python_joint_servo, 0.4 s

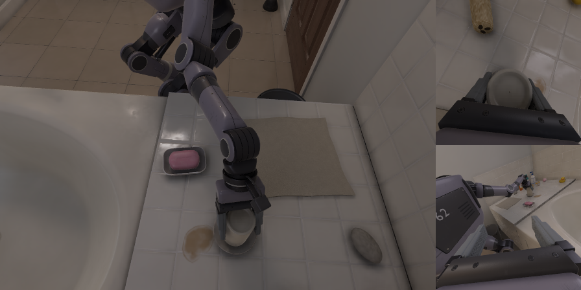R joints 38 27 -14 109 -64 87 -35, 370 -89 316, -25 95 -19, 97 22 -13, 94. L joints 55 36 66 45 -28 -66 165, 414 803 87, 32 45 -83, 84 -54 3, 69. Torso joints 103. Camera 559 859 654, -38 -38 -84, -75 67 4
right.servo_j([0.660, 0.467, -0.247, 1.900, -1.121, 1.524, -0.613])
right.gripper.move(0.094)
left.servo_j([0.967, 0.630, 1.151, 0.788, -0.496, -1.144, 2.875])
left.gripper.move(0.069)
torso.move(0.103)

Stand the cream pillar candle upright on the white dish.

right.servo_j([0.661, 0.468, -0.247, 1.900, -1.120, 1.524, -0.612])
left.servo_j([0.965, 0.630, 1.152, 0.781, -0.497, -1.139, 2.878])
left.gripper.move(0.094)
